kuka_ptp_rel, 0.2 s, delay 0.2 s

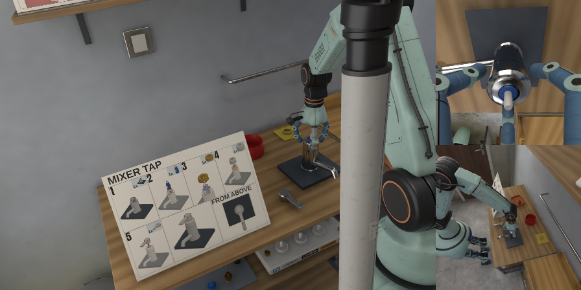R joints 14 24 107 3 40 14, 446 -117 128, 1 -1 -100, 87 -50 1, 63, tips 0 -39 146, 34 20 147, -34 19 147. Torso joints 276. Base. Camera -293 495 777, 78 -28 -56, -41 -91 -11

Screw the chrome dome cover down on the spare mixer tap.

PTP_REL {A1 -0.10, A2 0.00, A3 -0.02, A4 -0.33, A5 0.00, A6 -23.46}
GRIP(62.4)
